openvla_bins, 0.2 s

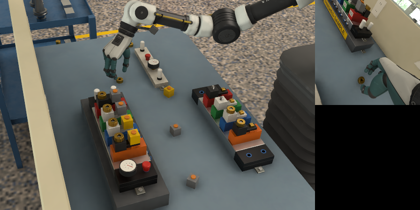R -137 -118 1413, -3 77 64, -65 47 -60, 38, tips 14 20 124, 24 74 125, 6 74 125, -9 40 66, -21 39 59. Base. Camera 858, 3 -77 -64

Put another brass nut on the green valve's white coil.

127 139 137 128 128 128 101 128 128 128 128 128 128 128 128 128 128 128 128 128 128 128 128 128 128
